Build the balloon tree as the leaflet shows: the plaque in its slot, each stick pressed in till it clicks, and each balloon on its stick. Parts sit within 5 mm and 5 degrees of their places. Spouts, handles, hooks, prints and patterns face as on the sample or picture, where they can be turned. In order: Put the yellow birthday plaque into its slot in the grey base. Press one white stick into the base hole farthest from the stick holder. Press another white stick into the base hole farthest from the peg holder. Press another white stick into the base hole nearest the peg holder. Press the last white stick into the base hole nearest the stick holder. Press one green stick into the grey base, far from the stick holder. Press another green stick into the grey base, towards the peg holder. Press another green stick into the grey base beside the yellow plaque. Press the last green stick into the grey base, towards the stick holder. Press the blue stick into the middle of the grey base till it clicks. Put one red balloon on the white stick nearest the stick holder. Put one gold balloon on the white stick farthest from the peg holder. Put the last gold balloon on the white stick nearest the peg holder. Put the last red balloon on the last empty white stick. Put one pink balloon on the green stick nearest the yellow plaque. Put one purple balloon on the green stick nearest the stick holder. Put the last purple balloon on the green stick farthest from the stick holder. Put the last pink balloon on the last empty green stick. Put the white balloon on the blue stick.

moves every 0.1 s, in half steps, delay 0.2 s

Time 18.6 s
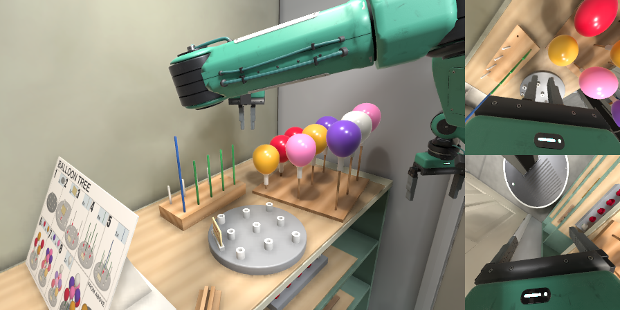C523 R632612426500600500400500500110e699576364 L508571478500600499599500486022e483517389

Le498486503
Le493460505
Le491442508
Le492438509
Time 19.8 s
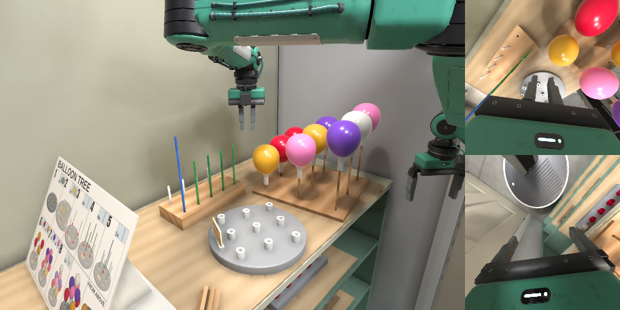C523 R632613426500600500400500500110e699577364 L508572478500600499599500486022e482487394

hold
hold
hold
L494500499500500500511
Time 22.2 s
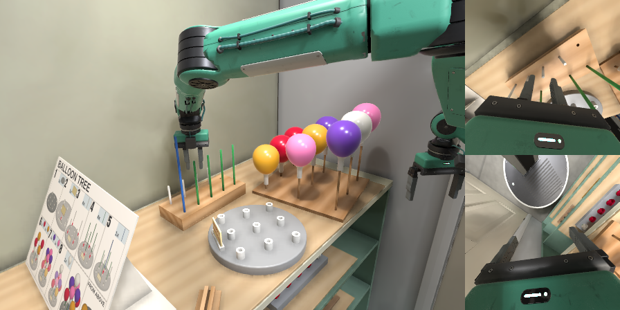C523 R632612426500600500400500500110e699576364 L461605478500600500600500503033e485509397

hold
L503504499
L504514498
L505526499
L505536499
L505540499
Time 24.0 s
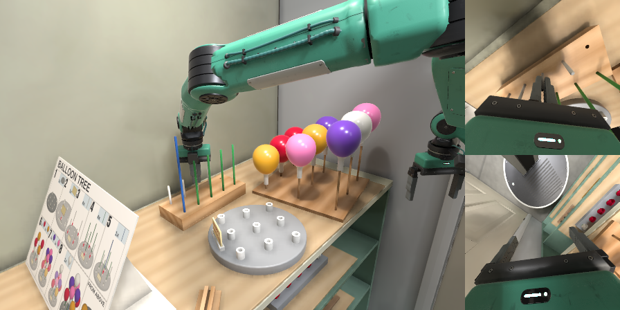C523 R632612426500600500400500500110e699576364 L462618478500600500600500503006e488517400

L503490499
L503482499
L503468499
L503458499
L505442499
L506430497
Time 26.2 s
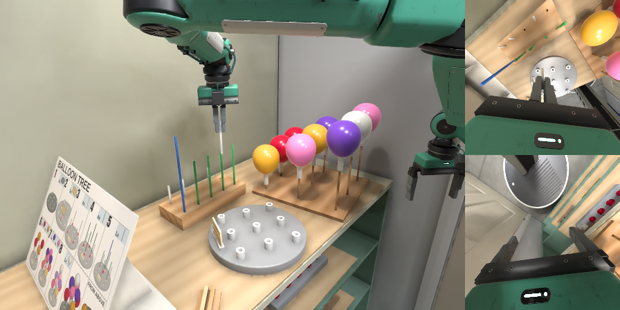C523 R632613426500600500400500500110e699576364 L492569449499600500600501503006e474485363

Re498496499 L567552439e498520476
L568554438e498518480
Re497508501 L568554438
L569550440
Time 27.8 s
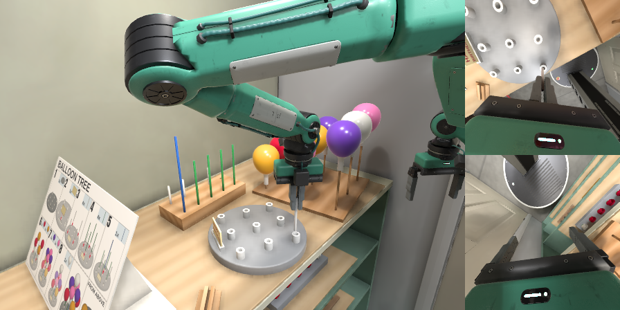C523 R632612426500600500400500500110e699576364 L535605410500600500600500503006e474506355

hold
L503500499
L504504498
L505508496
L507508495
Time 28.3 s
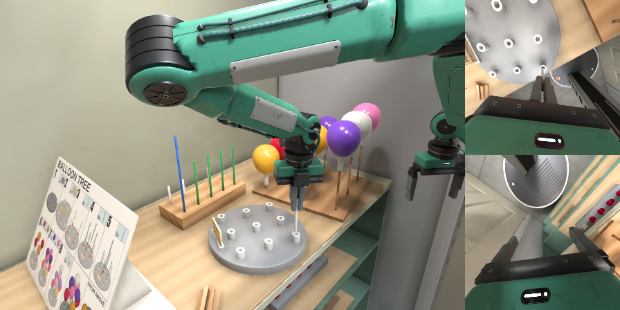C523 R632612426500600500400500500110e699576364 L535605410500600500600500503006e474507355

L506508497
L505508499
L503510499
L504510498
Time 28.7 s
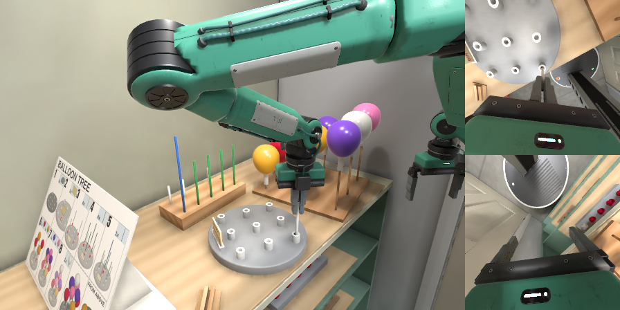C523 R632612426500600500400500500110e699576364 L536608409500600500600500503006e475508356

L504510498
L504510498
L505510496
L505510496
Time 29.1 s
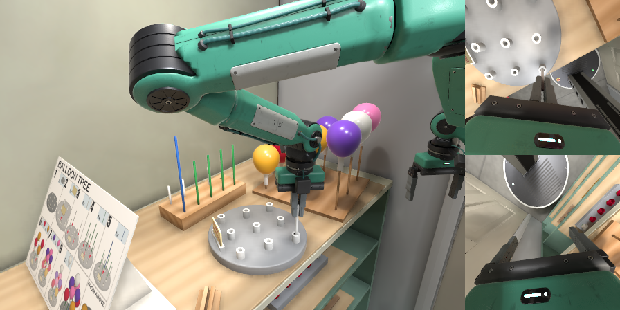C523 R632612426500600500400500500110e699576364 L536610410500600500600500503006e475510356

L504512498
L504512498
L505512496
L505514496
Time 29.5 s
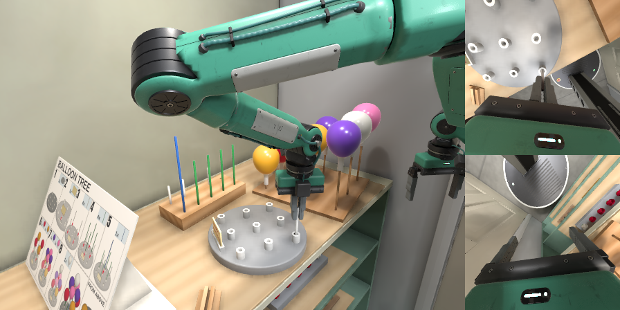C523 R632612426500600500400500500110e699576364 L536612410500600500600500503006e475511357

L505516496
L503498499500500500500
hold
hold
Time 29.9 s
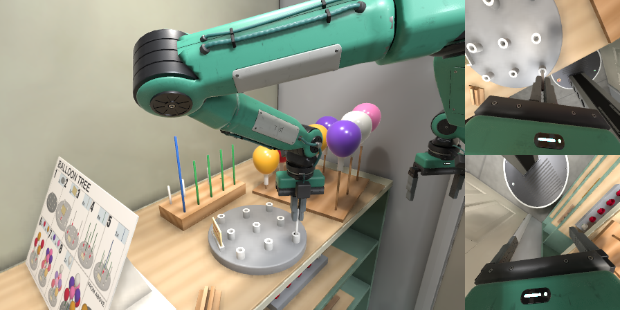C523 R632613426500600500400500500110e699576364 L536612410499600500600501503006e475511357

L504498498
hold
hold
L504498498498500499500
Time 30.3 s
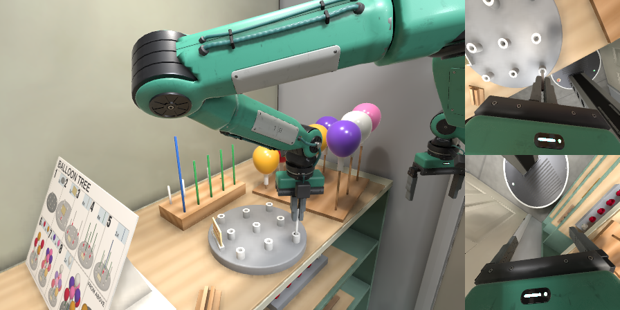C523 R632612426500600500400500500110e699576364 L536612410499600501600501503006e475511357

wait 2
L504500498
L504504498
L504508498
L504514498
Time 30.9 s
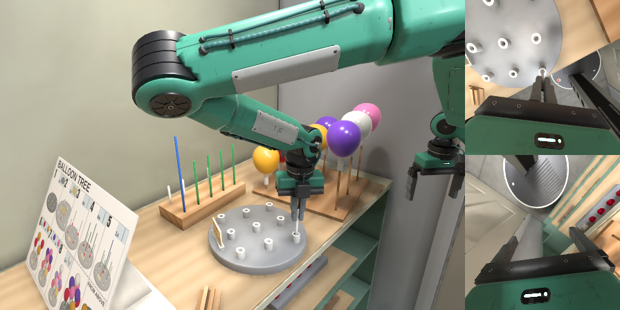C523 R632612426500600500400500500110e699576364 L536612410499600500600501503006e475511357

L504518498
L503498499
hold
hold
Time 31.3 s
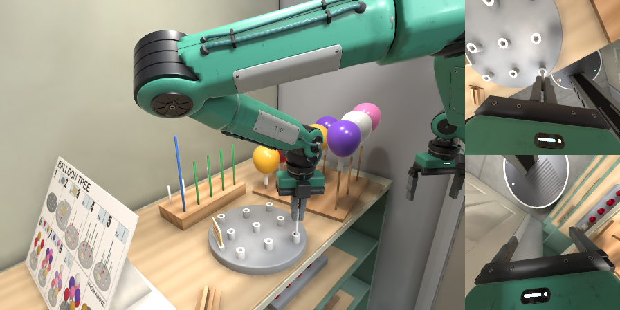C523 R632613426500600500400500500110e699576364 L536612410499600500600501503006e475511357

L504498498
hold
hold
L504498498
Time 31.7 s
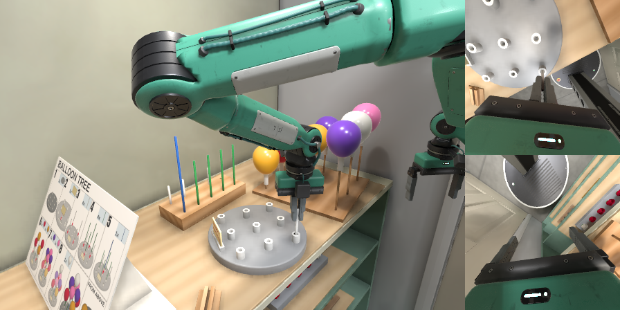C523 R632612426500600500400500500110e699576364 L536612410500600500600500503006e475511357

L504496498
hold
hold
hold
L504496498498500499527
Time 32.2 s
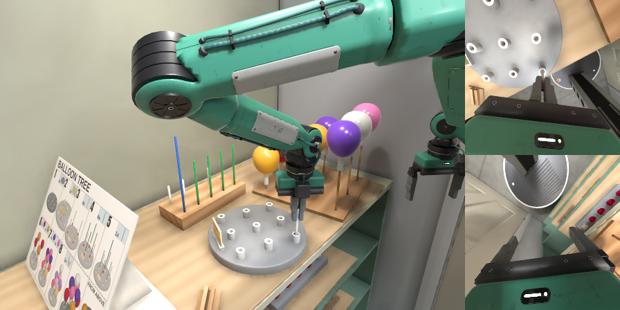C523 R632612426500600500400500500110e699576364 L536612410500600500600500503006e475511357

hold
hold
hold
L503494499
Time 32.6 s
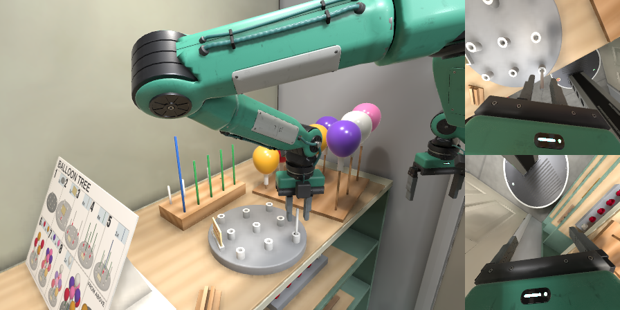C523 R632612426500600500400500500110e699576364 L536612409500600500600500503033e475511357

L503486499
L502472501
L500456504
L493446512
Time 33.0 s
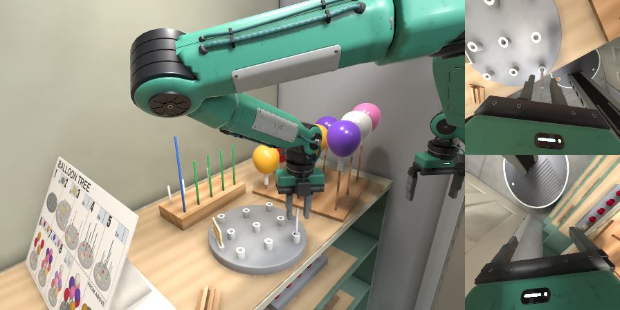C523 R632612426500600500400500500110e699576364 L536608410500600500600500503033e475510355

L482442524e496464495
L470446540
L458454557
L447464569
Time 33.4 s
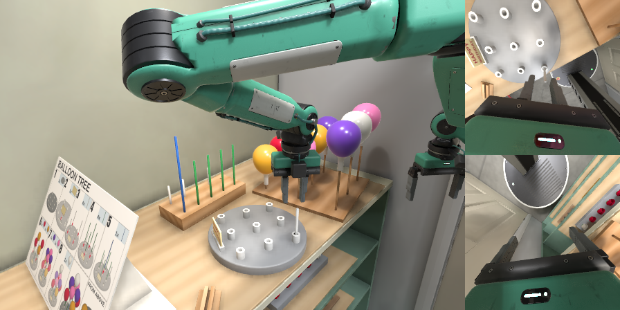C523 R632612426500600500400500500110e699576364 L531597415500600500600500503033e474503354

L440470576
L435474581e501478538
L435476581
L437476582
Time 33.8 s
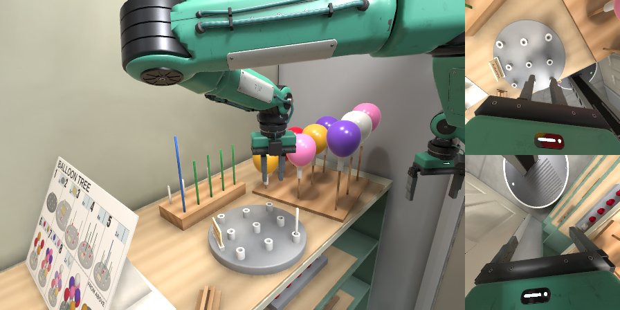C523 R632612426500600500400500500110e699576364 L518591431500600499600500503033e474498359

L438476580
L436476579
L435476581e508492551
L435476581e509488556
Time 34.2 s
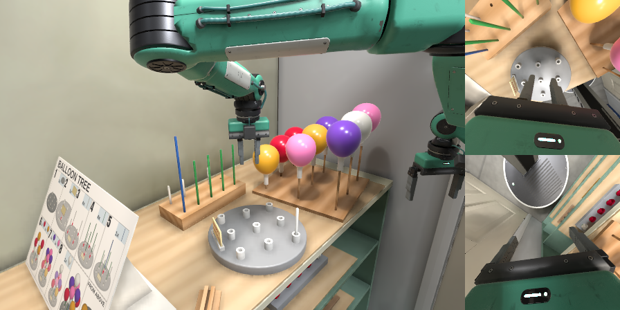C523 R632612426500600500400500500110e699576364 L503586449500600499600500503033e475496368

Re497504501 L437476582
L438480580
L437490577
L444510569
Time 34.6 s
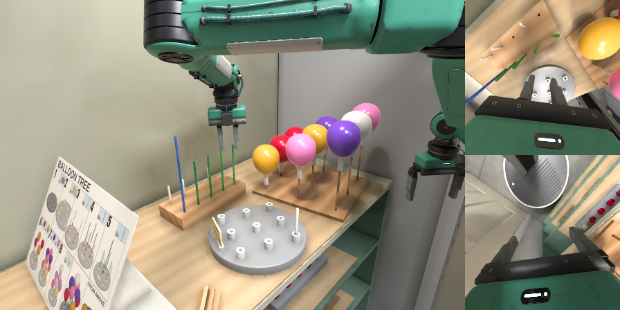C523 R632612426500600500400500500110e699576364 L487581470500600499600500503033e477494381

L451528562502500501500
L459550552
L467568541
L477574528
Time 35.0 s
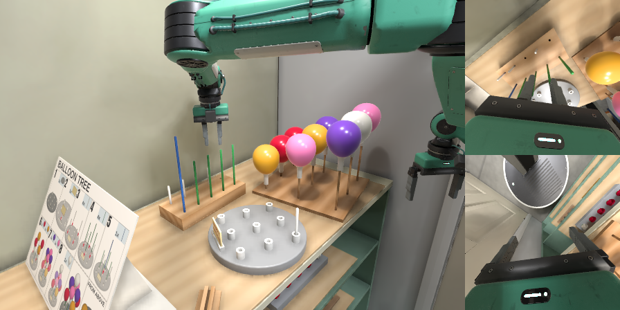C523 R632612426500600500400500500110e699576364 L477587482501600500600499503033e483500395

L485568519
L491554511
L497534505
L501516503
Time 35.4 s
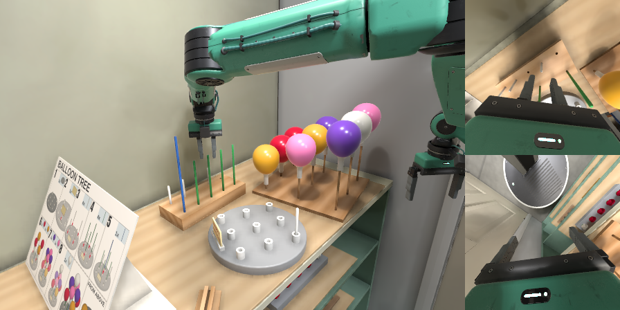C523 R632612426500600500400500500110e699576364 L472602488500600500600500503033e488510403

L502506501
hold
hold
hold
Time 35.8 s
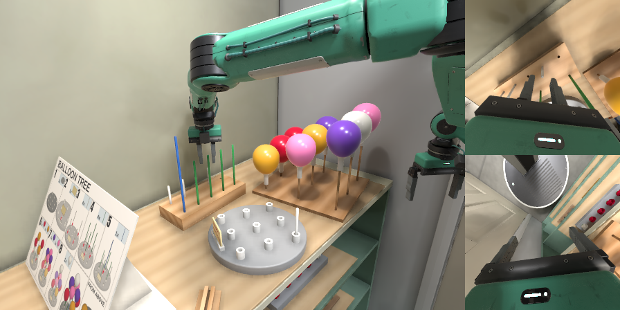C523 R632612426500600500400500500110e699576364 L472605488500600500600500503033e489512404

hold
L503506499
L503514499
L504526498
L503536499
L503540499
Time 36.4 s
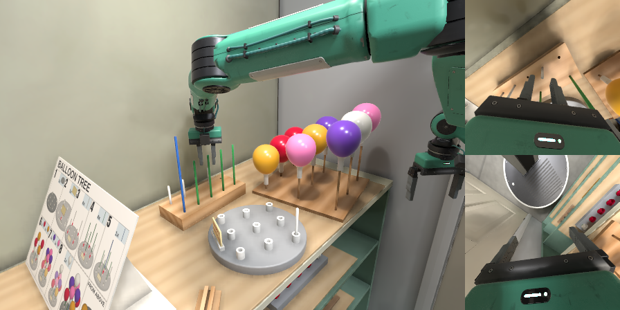C523 R632612426500600500400500500110e699576364 L472607488500600500600500503033e490514405

L504538498
L503526499
L503514499
L503504499
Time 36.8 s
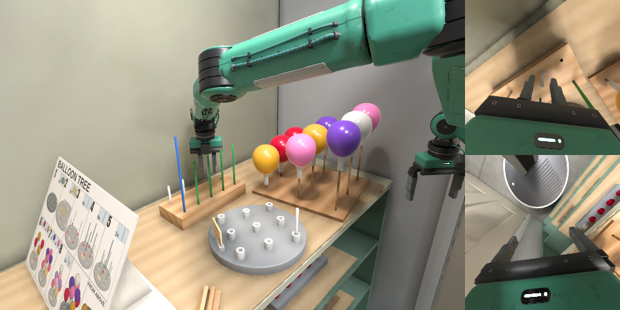C523 R632612426500600500400500500110e699576364 L472616488500600500600500503033e494520407

L503500499
hold
L503496499500500500467
hold
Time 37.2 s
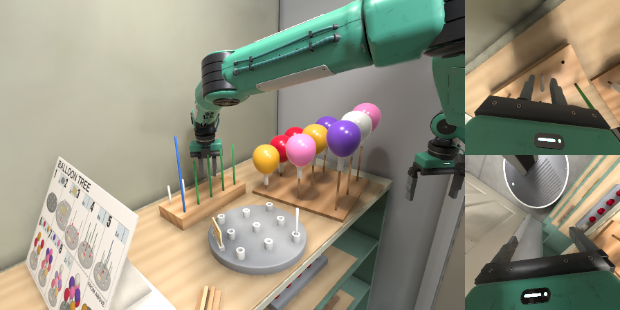C523 R632612426500600500400500500110e699576364 L472618488500600500600500503033e494521408

hold
L504498498
hold
hold
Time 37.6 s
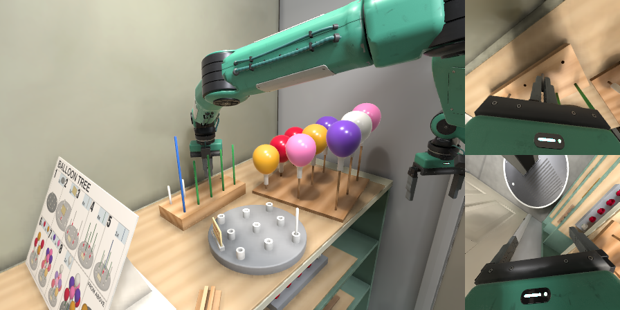C523 R632612426500600500400500500110e699576364 L472618488500600500600500503006e494521408

hold
L503490499
L503480499
L503466499
L504454498
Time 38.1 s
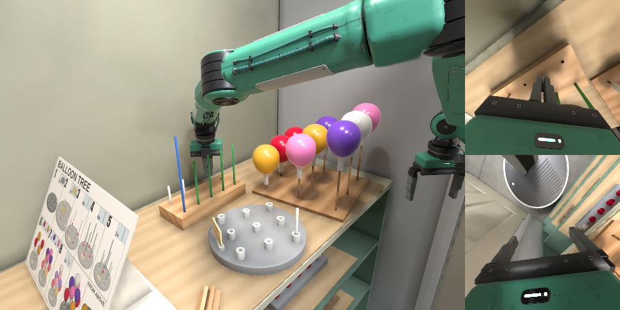C523 R632613426500600500400500500110e699576364 L472616488500600500600500503006e493519407

L503438495
L504424493
L508416486
L510410478
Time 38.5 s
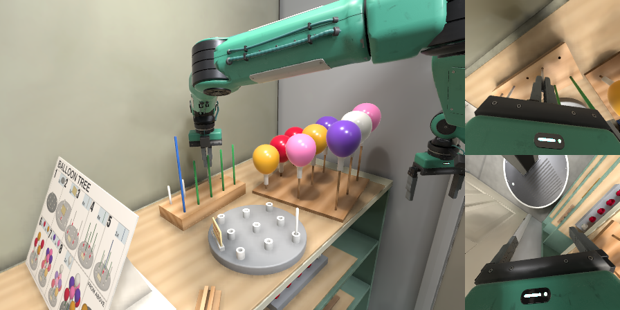C523 R632612426500600500400500500110e699576364 L472604487500600500600500503006e488512403

L511404472e472440461
L513400466
L516398461
L516400456
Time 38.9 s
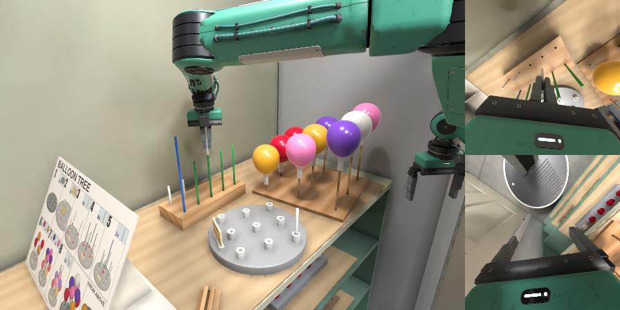C523 R632612426500600500400500500110e699576364 L474583482500600500600500503006e482499393

L518410448
L520424440
L523450432
L525478424
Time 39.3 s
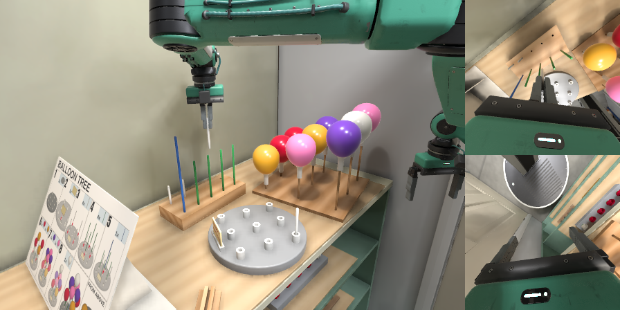C523 R632612426500600500400500500110e699576364 L477562469499600501600501503006e477489379

L527508416e488498429
L527532412e491506428
L529548413e493516424
L528556415e496522431
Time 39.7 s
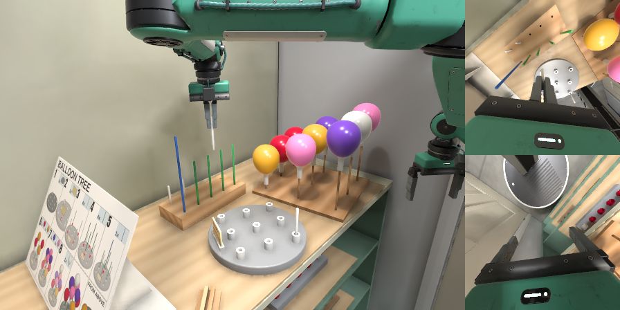C523 R632612426500600500400500500110e699576364 L483566450500600500600500503006e474488362

L528560415e499518433
L529562413
L529560413
L526560414
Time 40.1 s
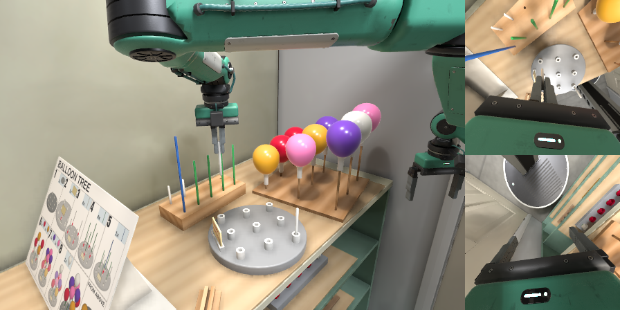C523 R632613426500600500400500500110e699576364 L488580431500600500600500503006e474492347

L527560412
L527560412
L527558416
L527556421
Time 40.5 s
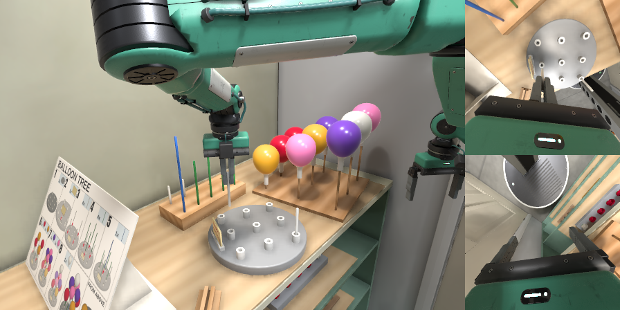C523 R632612426500600500400500500110e699576364 L493592414500600500600500503006e476497332

L523546432502500501500
L518536444
L512524463
L509514480
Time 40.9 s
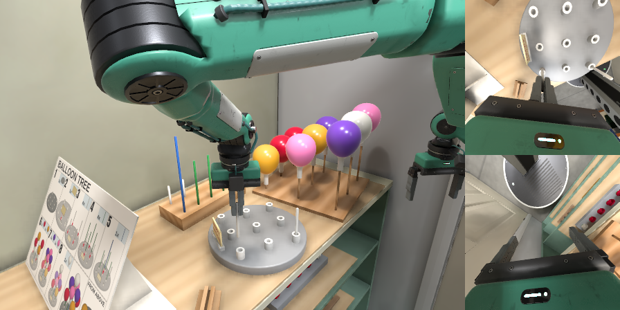C523 R632612426500600500400500500110e699576364 L498604398500600501600500503006e479499322

L506506490
hold
L504498498
hold
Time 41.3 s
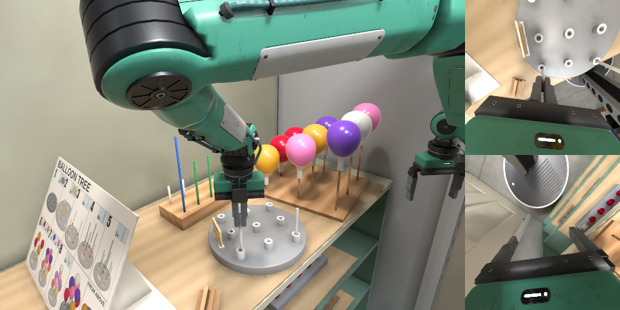C523 R632613426500600500400500500110e699576364 L498605396500600501600500503006e479499321

hold
hold
L500500500
L500504500
L500508500498500499500
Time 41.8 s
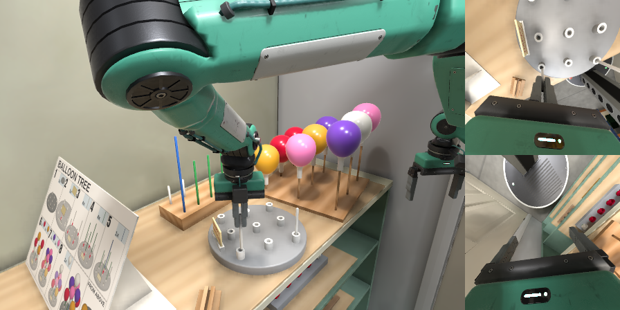C523 R632612426500600500400500500110e699576364 L498605396500600501600500503006e479499321

L500508500
L503508499e496496511
L503510499
L503510499
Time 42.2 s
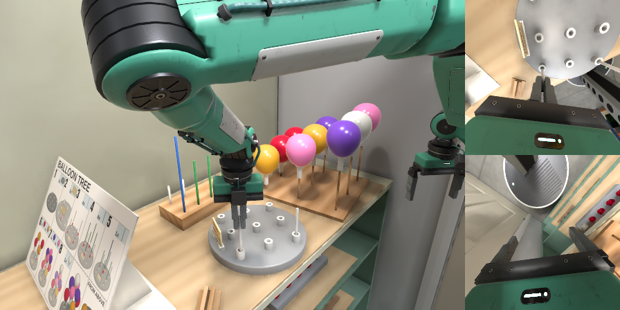C523 R632612426500600500400500500110e699576364 L498607396500600500600500503006e478499323

L504510498
L504510498
L504512498
L505510496
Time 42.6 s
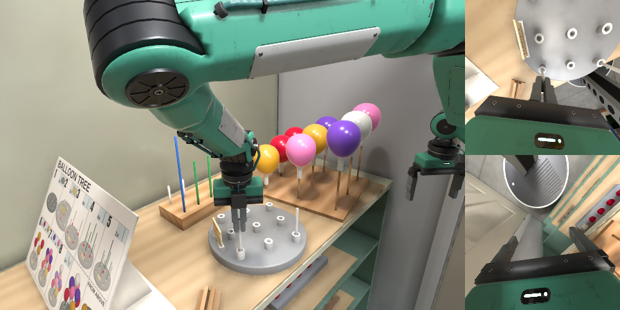C523 R632613426500600500400500500110e699576364 L498610397500600501600500503006e478500324

L505510496
L505512496
L504514498
L502514497
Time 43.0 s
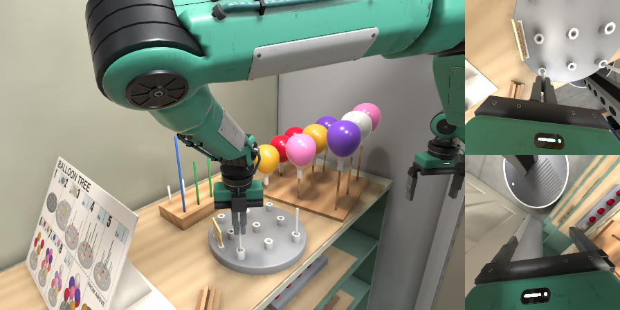C523 R632612426500600500400500500110e699576364 L498612397500600501600500503006e478500325

L505514496
L505520496
L501498498
L502498497
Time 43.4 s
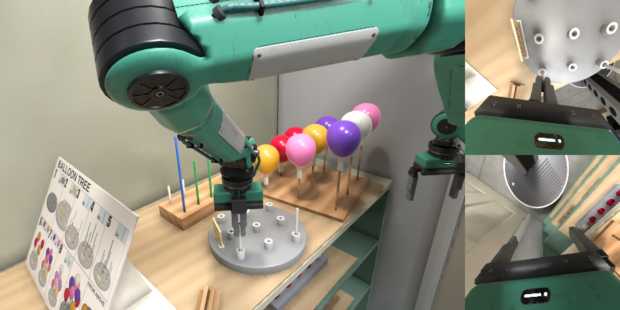C523 R632612426499600500400499500110e699576364 L498613397499600500600501503006e477501326

hold
hold
hold
hold
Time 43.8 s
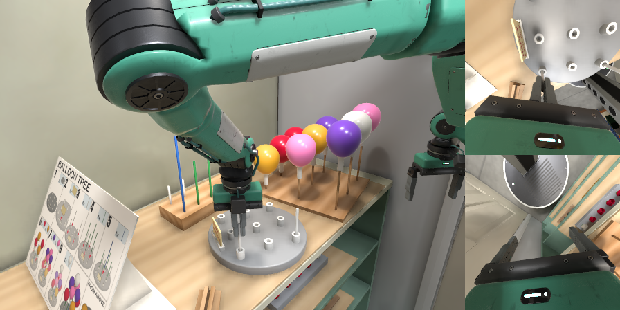C523 R631612426500600500400500500110e699576364 L497612397501600501600499503006e478501325

hold
L505498496
hold
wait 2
L504498498498500499527
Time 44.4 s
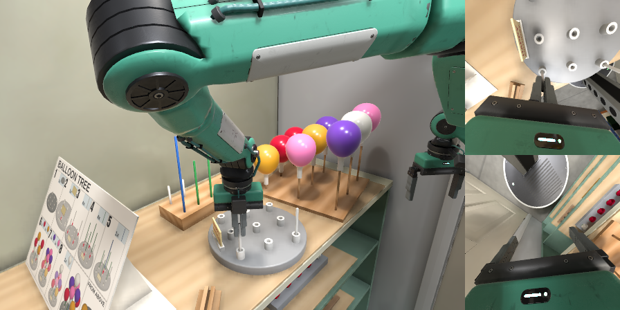C523 R632612426500600500400500500110e699576364 L498612397500600501600500503006e478501325

hold
hold
L503496499
L503492499
L503484499
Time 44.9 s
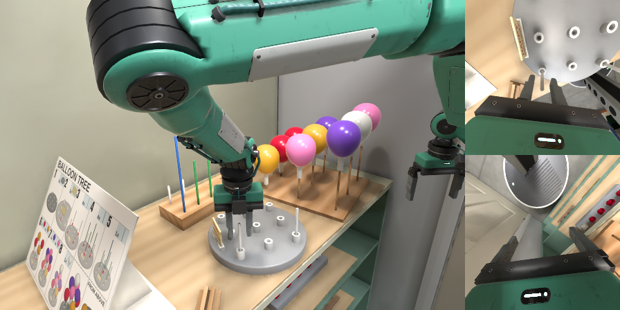C523 R632612426500600500400500500110e699576364 L498612396500600500600500503033e478501325

L503470502
L502454504
L501444514499502502500
L501438531497504501500
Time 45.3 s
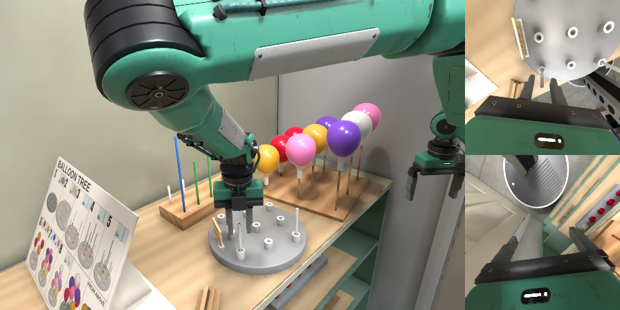C523 R632612426500600500400500500110e699576364 L498606397500600500600500503033e479499322

L495440553497508501500
L490450570495510501500
L486460584492512502500e478490587
L480468595492514502500e480490599
